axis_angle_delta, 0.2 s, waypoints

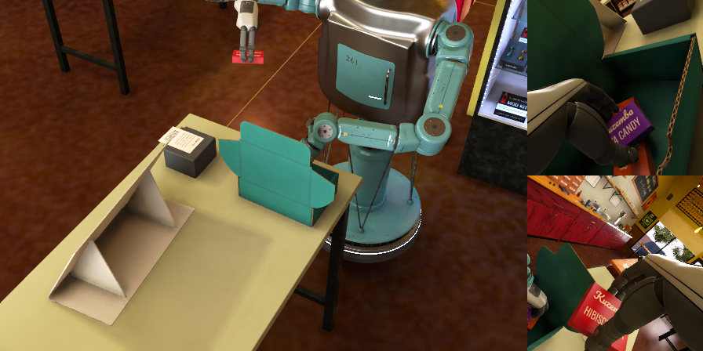R 540 -152 397, 27 15 -95, 82 47 31, 59, tips 15 -8 124, 21 66 125, 4 68 125. L 590 6 40, 0 0 -100, -86 51 0, 62, tips 15 -8 125, 21 -85 125, 4 -86 125. Base. Camera 1690 704 1385, -58 -41 -71, -57 82 -1

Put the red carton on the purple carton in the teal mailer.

right position: 0.2 0.7 -0.9; rotation: -0.41 0.58 0.71 0.7; gripper: 4.4; thumb: 0.0 0.9 0.2; index: -0.1 -0.7 -0.2; middle: 0.0 -0.2 -0.1
left position: 0.0 0.0 0.7; gripper: 6.3; thumb: 0.0 0.1 0.0; index: 0.0 0.0 0.0; middle: 0.0 0.0 0.0
base: 0.0 0.0 0.0
